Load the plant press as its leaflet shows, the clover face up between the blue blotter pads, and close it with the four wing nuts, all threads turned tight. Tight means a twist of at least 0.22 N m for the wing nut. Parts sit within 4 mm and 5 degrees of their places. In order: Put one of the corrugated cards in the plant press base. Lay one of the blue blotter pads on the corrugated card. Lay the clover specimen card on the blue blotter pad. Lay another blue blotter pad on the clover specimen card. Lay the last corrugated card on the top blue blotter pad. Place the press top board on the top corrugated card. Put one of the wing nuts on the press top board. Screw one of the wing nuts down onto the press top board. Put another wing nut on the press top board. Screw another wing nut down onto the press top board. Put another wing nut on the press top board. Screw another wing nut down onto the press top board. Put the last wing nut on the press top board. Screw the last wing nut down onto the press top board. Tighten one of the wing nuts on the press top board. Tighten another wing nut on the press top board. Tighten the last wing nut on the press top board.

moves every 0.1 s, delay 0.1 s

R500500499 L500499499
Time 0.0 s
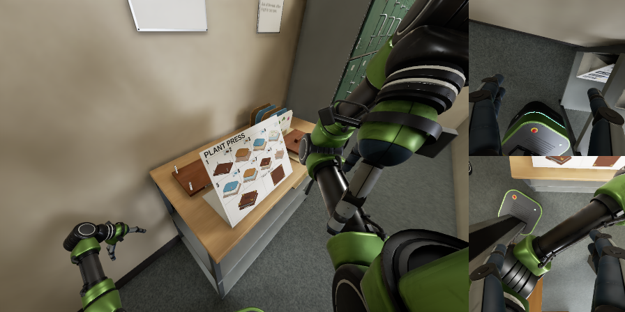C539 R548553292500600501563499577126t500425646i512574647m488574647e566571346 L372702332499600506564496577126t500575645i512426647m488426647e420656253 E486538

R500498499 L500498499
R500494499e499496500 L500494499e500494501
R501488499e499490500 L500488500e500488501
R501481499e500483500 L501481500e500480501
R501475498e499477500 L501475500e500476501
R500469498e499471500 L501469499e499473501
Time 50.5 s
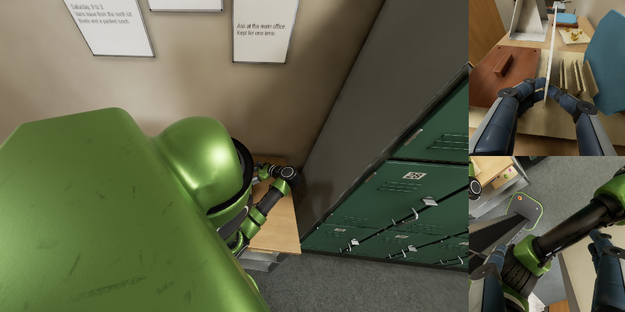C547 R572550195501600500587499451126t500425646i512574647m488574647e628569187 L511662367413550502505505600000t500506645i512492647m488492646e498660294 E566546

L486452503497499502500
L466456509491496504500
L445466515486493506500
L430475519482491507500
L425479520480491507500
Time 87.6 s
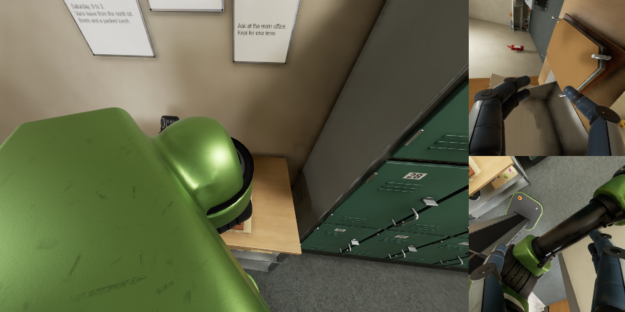C547 R572550195501600500587499451126t500425646i512574647m488574647e628569187 L378649404412538472534592518053t500536646i512466647m488466647e459635342 E566546

L527442525514516535500
L534437521514516535500
L539435517513516535500
L545434511512516534500
L548435507511516532500
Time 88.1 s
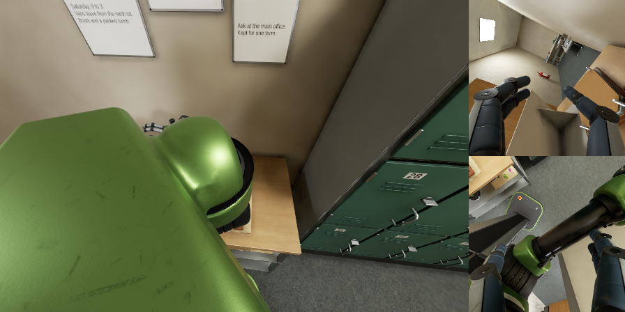C547 R572550195501600500587499451126t500425646i512574647m488574647e628569187 L389624415400494497494594534052t500535646i512466647m488466647e471644335 E566546

L551436503511515531500
L554438500510514530500
L556441496509513529500
L559444493508513528500
L560446490508513527500
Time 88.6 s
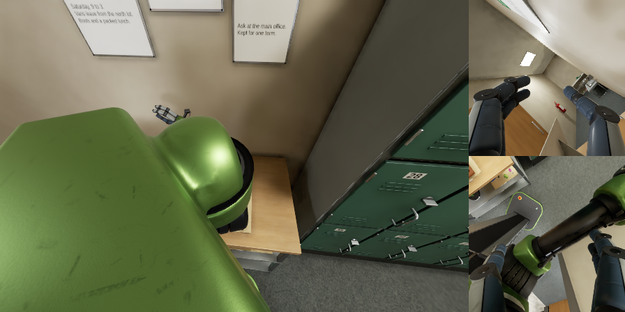C547 R572550195501600500587499451126t500425646i512574647m488574647e628569187 L411597417413452513465578552052t500535646i512466647m488466647e480650326 E566546

L562449488508512527500
L564451486507512527500
L566454485507511527500
L567458483506511526500
L568460481506510526500
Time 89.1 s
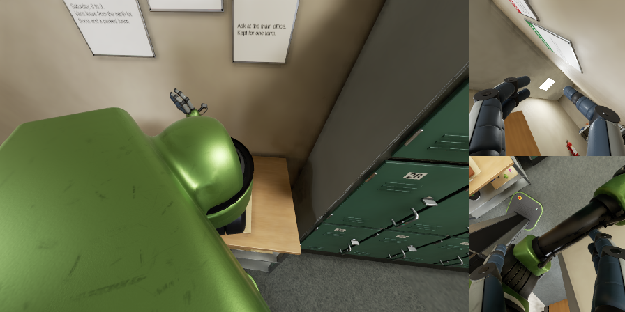C547 R572550195501600500587499451126t500425646i512574647m488574647e628569187 L438574413440422520450555566052t500535646i512466647m488466647e486654318 E566546

L569464479505510526500
L571467477505510526500
L572471476505510526500
L573474476504510527500
L573478475504510527500
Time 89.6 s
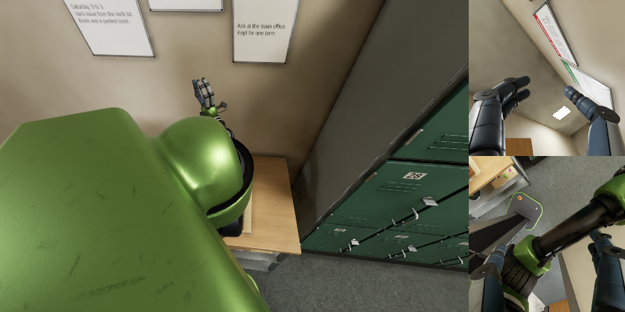C547 R572550195501600500587499451126t500425646i512574647m488574647e628569187 L468559405475405520445530577052t500535646i512466647m488466647e489657310 E566546

L574483475503509527500
L575488474503509527500
L576492473503509528500
L576497473502509529500
L576501473502508529500
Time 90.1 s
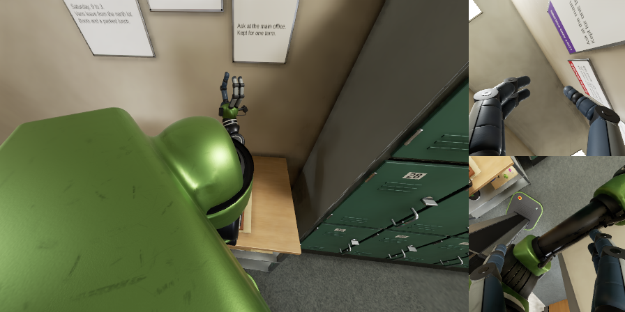C547 R572550195501600500587499451126t500425646i512574647m488574647e628569187 L501552394515402516448506586052t500535646i512466647m488466647e491659303 E566546

L575507474501508530500
L575512475501508530500
L573518475500508531500
L572523475500507531500
L570530476500507531500
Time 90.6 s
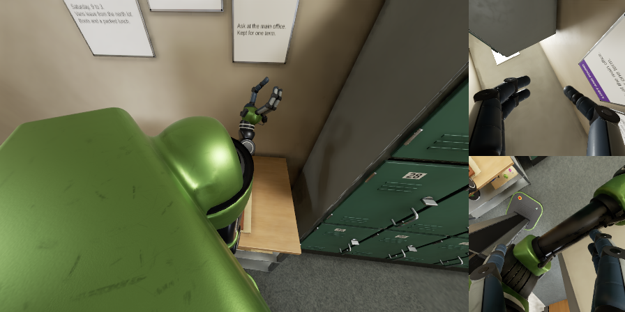C547 R572550195501600500587499451126t500425646i512574647m488574647e628569187 L534556383555417511461485591052t500535646i512466647m488466647e492660298 E566546

L568536477499506532500
L565542479498506533500
L561547480497506533500
L557553482497505534500
L553557482497505534500
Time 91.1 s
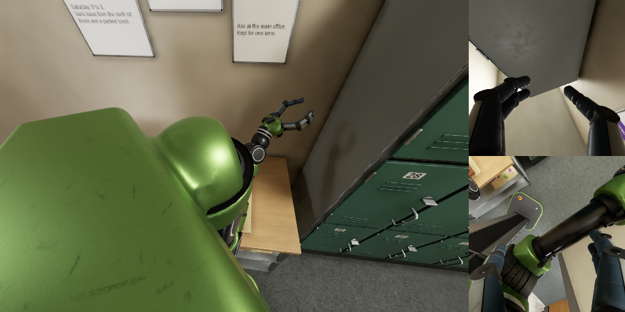C547 R572550195501600500587499451126t500425646i512574647m488574647e628569187 L563571374586450505479473594052t500535646i512466647m488466647e492660294 E566546

L548562483496504535500
L542566484495504535500
L536569484495503536500
L530572484495503537500
L524574484494502537500
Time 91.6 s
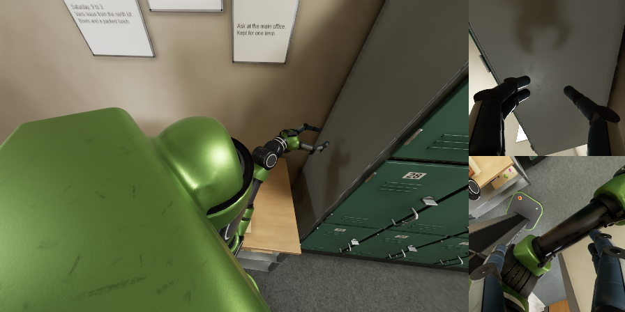C547 R572550195501600500587499451126t500425646i512574647m488574647e628569187 L584599367600497501498473596052t500535646i512466647m488466647e493660293 E566546

L517576485493501538500
L509576484493500539500
L502576483493499540500
L494574481493498541500
L488569480493497541500
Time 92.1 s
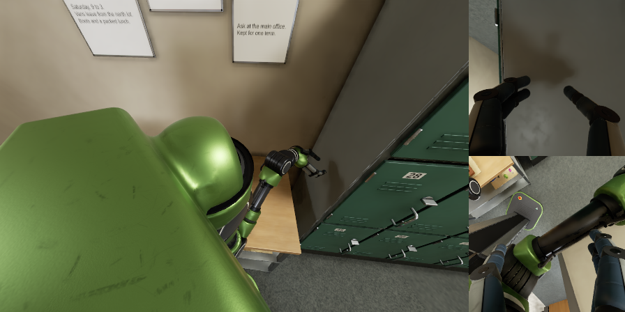C547 R572550195501600500587499451126t500425646i512574647m488574647e628569187 L591632360587550498511485598052t500535646i512466647m488466647e496660293 E566546

L484555482493496535500
L485540485495497528500
L489523491497498517500
hold
hold
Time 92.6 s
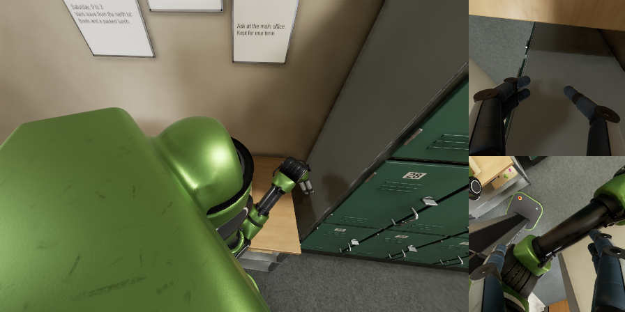C547 R572550195501600500587499451126t500425646i512574647m488574647e628569187 L585655353555584495510499599052t500535646i512466647m488466647e499659294 E566546

hold
hold
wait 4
B498501500
B492502500
B483505500
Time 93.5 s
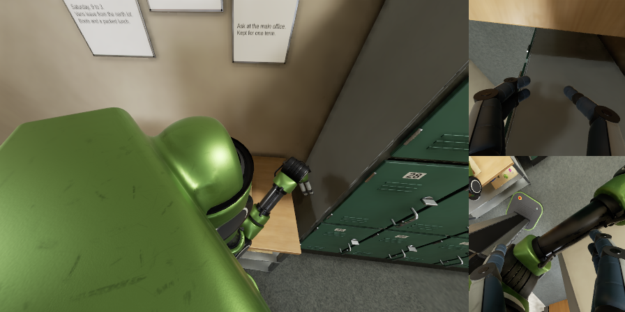C547 R572550195501600500587499451126t500425646i512574647m488574647e627569187 L585656353553585495510500599052t500535646i512466647m488466647e499659294 E566546

L496499500 B473508500
L495498500 B464511500
B455512501
B448514501
B443516501
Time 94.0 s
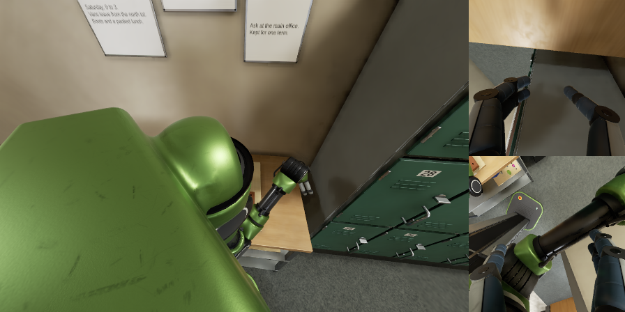C547 R571550194501600500587499451126t500425646i512574647m488574647e627568186 L584656353553585495510500599052t500535646i512466647m488466647e498659294 E566546

B439518500
B435519500
B432520501
B431520501
B432519501
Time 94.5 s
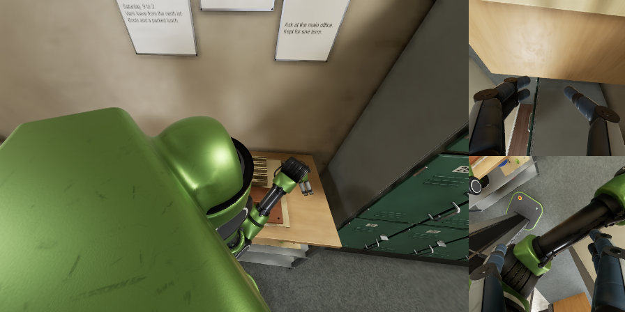C547 R571550195501600500587499451126t500425646i512574647m488574647e627569187 L585656353553585495510500599052t500535646i512466647m488466647e499659294 E566546

B434519500
B437518501
B441517501
B446515501
B453513500
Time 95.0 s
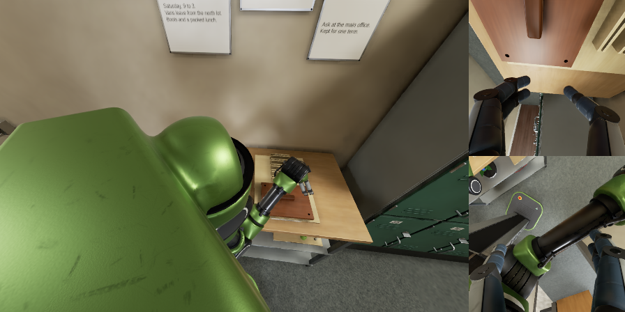C547 R572550195501600500587499451126t500425646i512574647m488574647e628569187 L585656353553585495510500599052t500535646i512466647m488466647e500659294 E566546

B461511500
B470509500
B479507500
B488504500
hold
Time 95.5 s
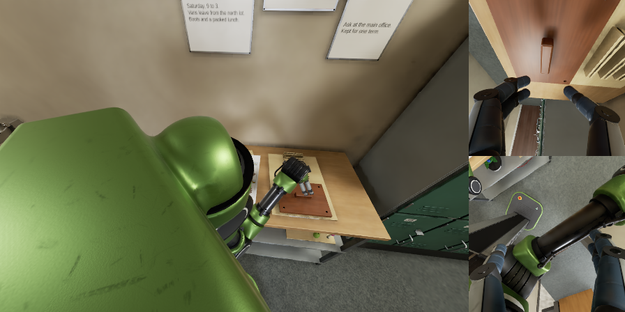C547 R572550195501600500587499451126t500425646i512574647m488574647e629569187 L586656353553585495510500599052t500535646i512466647m488466647e501659294 E566546

hold
hold
hold
hold
hold
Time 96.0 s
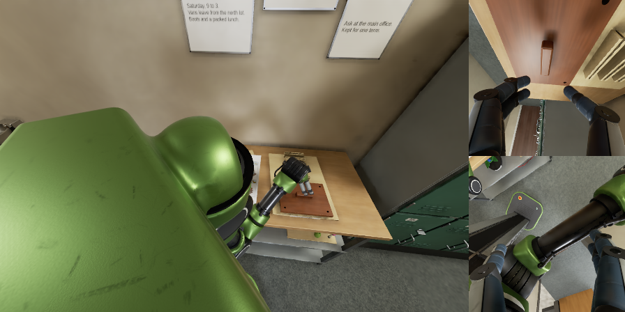C547 R572550195501600500587499451126t500425646i512574647m488574647e627569187 L585656353553585495510500599052t500535646i512466647m488466647e499659294 E566546

hold
hold
hold
hold
hold
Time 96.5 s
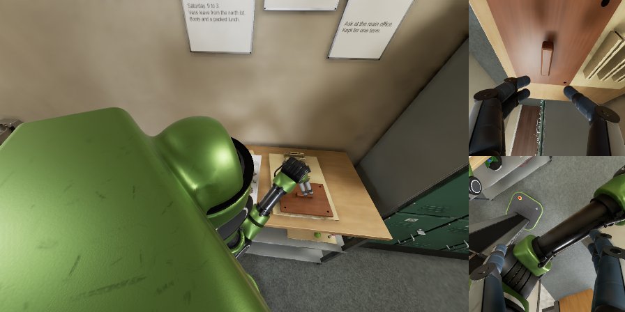C547 R572550195501600500587499451126t500425646i512574647m488574647e628569187 L585656353553585495510500599052t500535646i512466647m488466647e499659294 E566546

L500509499t500496500i500503500m500504500
L502519498t500495500i500505500m500506500
L504528497t500495500i500505500
L505530496t500495500i500505500m500506500
L504529497t500495500i500505500m500506500
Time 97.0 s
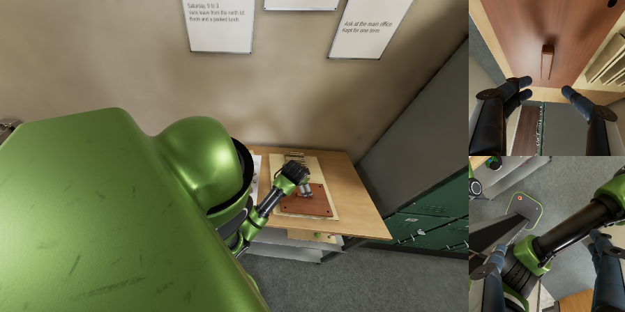C547 R572550195501600500587499451126t500425646i512574647m488574647e628569187 L586661353553585495510500599044t500531646i512470647m488470647e497660292 E566546

L502527498t500495500i500505500m500506500
L500524499t500495500i500505500m500506500
L500520500t500495500i500505500m500506500
L499513500t500495500i500505500m500506500
Lt500495500i500505500m500506500
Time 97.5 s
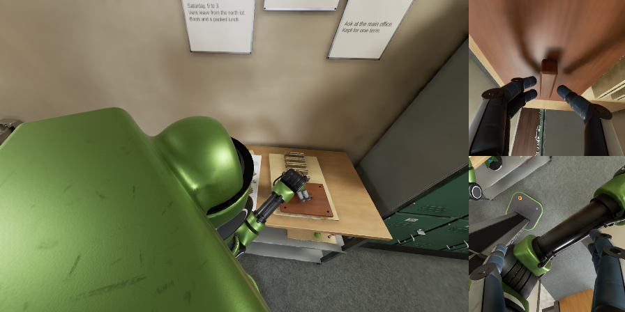C547 R572550195501600500587499451126t500425646i512574647m488574647e628569187 L587673352553585495510500599030t500524646i512476647m488479647e493660289 E566546

Lt500495500i500505500m500506500
L499501500t500495500i500505500m500501500
Lt500497500i500506500
Lt500500499i500505500m500500499
Li500506500
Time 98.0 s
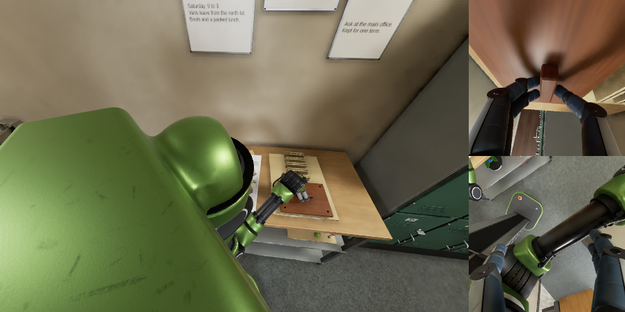C547 R572550195501600500587499451126t500425646i512574647m488574647e628569187 L587674352553585495510500599020t500519646i512482647m488482647e493660289 E566546

Lt500492497i500505498m500507498
Lt500480492i500514494m500516494
Lt500470485i500521490m500524490
L499494500t500469483i500523489m500525488
L499483500t500470484
L504468501t500473486i500521491m500523490
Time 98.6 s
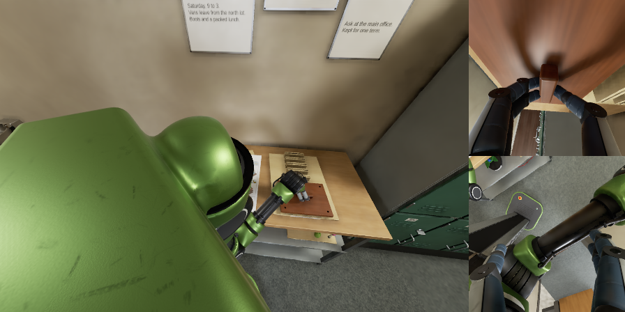C547 R572550195501600500587499451126t500425646i512574647m488574647e628569187 L587674352553585494510500599016t500516644i512484646m488484646e493660289 E566546

L512453503500499500500t500473486i500522490m500524489
L522443505500498500500t500471485i500523490m500525489
L530439507500498500500i500523489m500525488
L535438508500497500500
L537439509500497500500
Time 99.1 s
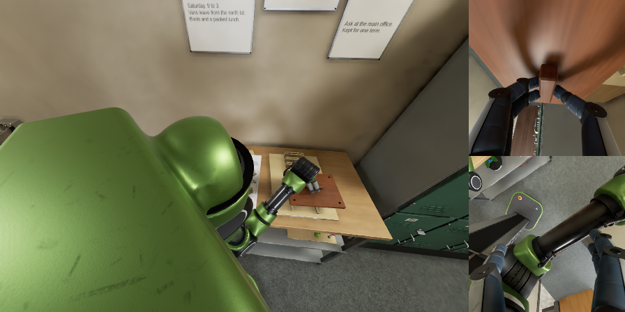C547 R572550195501600500587499451126t500425646i512574647m488574647e628569187 L595654354553585496508500600016t500516644i512484646m488484646e505658297 E566546

L538438508500497499500
L538438508500497499500
L537438508
L537438509500497500500
L537438508500497500500
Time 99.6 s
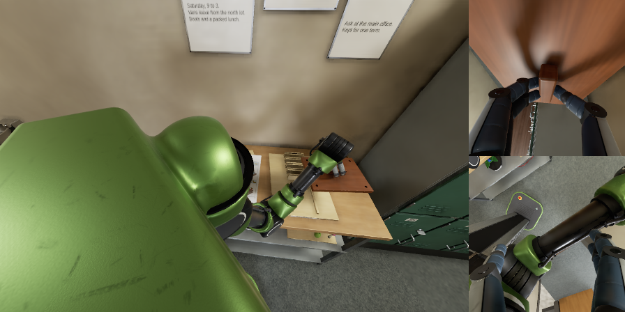C547 R571550195501600500587499451126t500425646i512574647m488574647e627569186 L611629358553585498504500600016t500516644i512484646m488484646e529647310 E566546

L538438508500497500500
L537438508500497499500
L537438509501497499500
L537438509501497499500
L537438508501497500500
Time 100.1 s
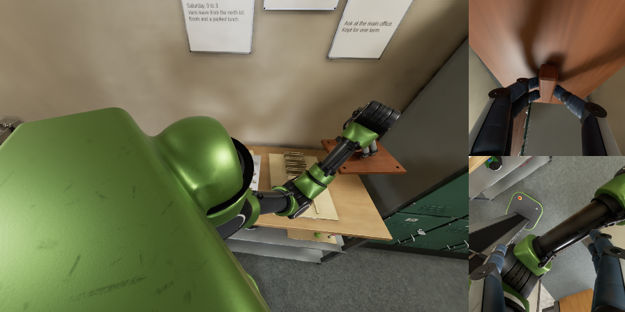C547 R571550195501600500587499451126t500425646i512574647m488574647e627569186 L628604362553585500499500600016t500516644i512484646m488484646e550628319 E566546

L537439508500497500500
L537439508500497499500
L533443508500497499500
L528451506
L519464504501498499500
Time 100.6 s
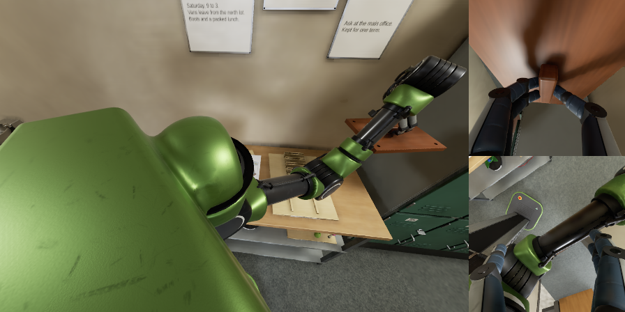C547 R571550195501600500587499451126t500425646i512574647m488574647e627569186 L644580365553585502495500600016t500516644i512484646m488484646e566603323 E566546

L510479502
hold
hold
hold
Lt500472486i500524489m500526488
hold
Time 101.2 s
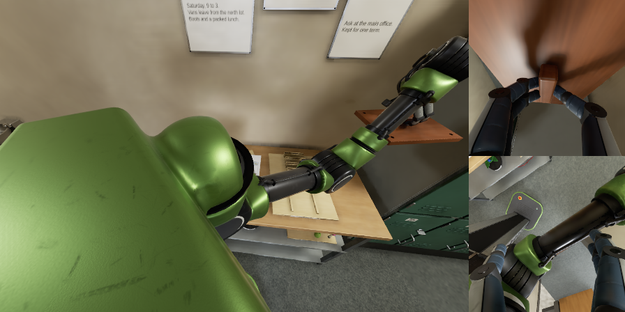C547 R571550195501600500587499451126t500425646i512574647m488574647e627569186 L648573366553585504494500600016t500516644i512484646m488484646e570593323 E566546

hold
L497498499
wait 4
B497502500
B491505499
B485509498
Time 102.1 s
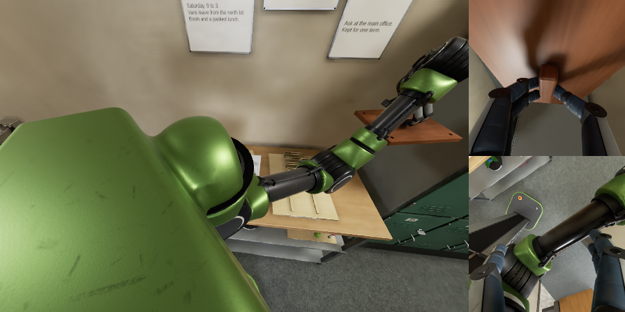C547 R571550195501600500587499451126t500425646i512574647m488574647e627569186 L647573366553585504494499600016t500516644i512484646m488484646e569593323 E566546

B478512498
B472516497
L495497501499500500500 B466519496
B461522496
B456525496
